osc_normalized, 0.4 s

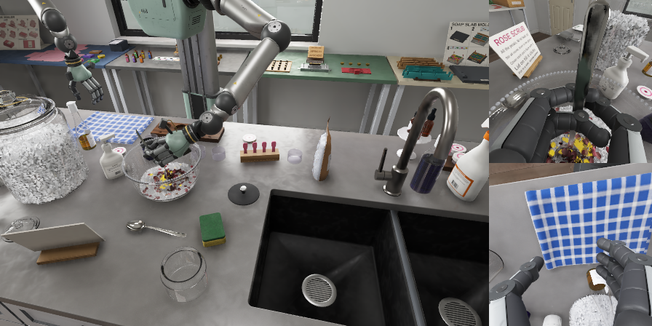R 399 -242 1057, 0 0 -100, -22 98 0, 78, tips 0 -50 145, 23 46 147, 0 46 147, -23 47 147. L 619 308 1050, 64 -66 -39, -71 -70 1, 0, tips 0 23 138, 23 22 118, 0 25 86, -23 21 117. Base. Camera 1113 936 1597, -69 -38 -62, -47 88 -3

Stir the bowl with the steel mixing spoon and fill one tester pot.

[-0.002, 0.002, 0.001, 0.000, 0.000, 0.000, -0.24, 0.000, 0.000, 0.000, 0.000, 0.000, 0.000, 0.000, 0.000, 0.000, 0.000, 0.000, 0.000, -0.232, 0.043, -0.050, 0.116, 0.147, 0.283, 1.00, 0.000, 0.008, 0.013, 0.000, 0.000, 0.000, 0.000, 0.000, -0.008, 0.000, 0.000, 0.000, 0.000, 0.000, 0.000]
